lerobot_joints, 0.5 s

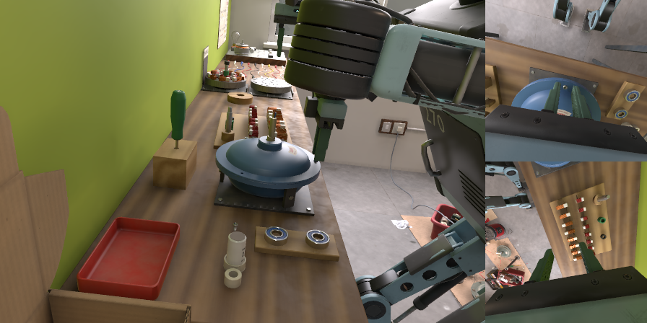R joints 146 70 -92 120 -69 105 -34, 398 -334 252, 0 1 -100, 100 -5 0, 50. L joints 126 8 -95 117 -87 83 -71, 335 -32 98, 1 -1 -100, 0 100 -1, 22. Torso joints 375. Base. Camera 484 689 387, 1 -91 -42, -99 -5 9
{"right_j1.pos": 145.9, "right_j2.pos": 69.8, "right_j3.pos": -91.6, "right_j4.pos": 120.1, "right_j5.pos": -69.5, "right_j6.pos": 104.6, "right_j7.pos": -34.4, "right_grip.pos": 45, "left_j1.pos": 125.8, "left_j2.pos": 7.9, "left_j3.pos": -95.2, "left_j4.pos": 117.0, "left_j5.pos": -86.9, "left_j6.pos": 83.0, "left_j7.pos": -71.2, "left_grip.pos": 20, "t1.pos": 375.0, "forward.pos": 0.0, "left.pos": 0.0, "turn_left.pos": 0.0}

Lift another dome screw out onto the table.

{"right_j1.pos": 145.9, "right_j2.pos": 69.8, "right_j3.pos": -91.6, "right_j4.pos": 120.0, "right_j5.pos": -69.5, "right_j6.pos": 104.6, "right_j7.pos": -34.4, "right_grip.pos": 45, "left_j1.pos": 124.3, "left_j2.pos": 7.7, "left_j3.pos": -96.9, "left_j4.pos": 116.7, "left_j5.pos": -89.1, "left_j6.pos": 82.0, "left_j7.pos": -71.1, "left_grip.pos": 20, "t1.pos": 374.9, "forward.pos": 0.0, "left.pos": 0.0, "turn_left.pos": 0.0}
